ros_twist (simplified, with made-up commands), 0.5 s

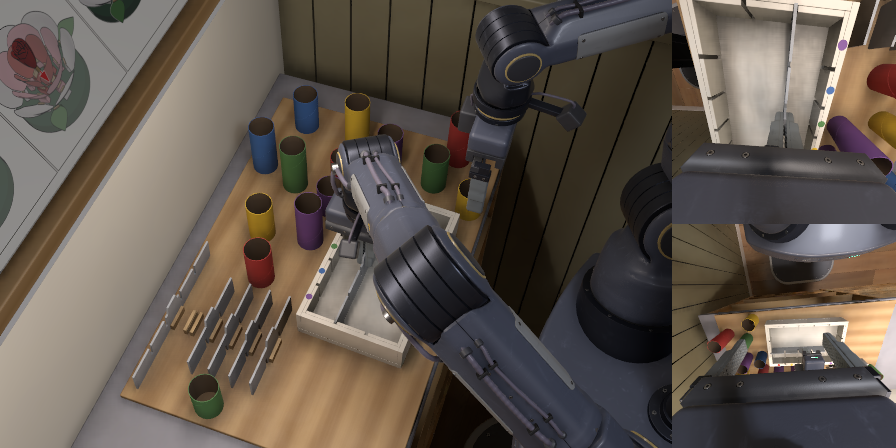R 309 -153 261, 0 0 -100, 0 100 0, 110. L 455 -91 64, 0 0 -100, 100 -4 0, 2. Base. Camera 235 605 1183, 21 -54 -82, -94 -34 -1

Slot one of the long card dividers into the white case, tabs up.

right_twist: {linear: {x: 0.000, y: 0.000, z: 0.000}, angular: {x: 0.00, y: 0.00, z: 0.00}}
right_gripper: {position: 0.110}
left_twist: {linear: {x: 0.000, y: 0.000, z: -0.007}, angular: {x: 0.00, y: 0.00, z: 0.00}}
left_gripper: {position: 0.017}
cmd_vel: {linear: {x: 0.000, y: 0.000}, angular: {z: 0.000}}
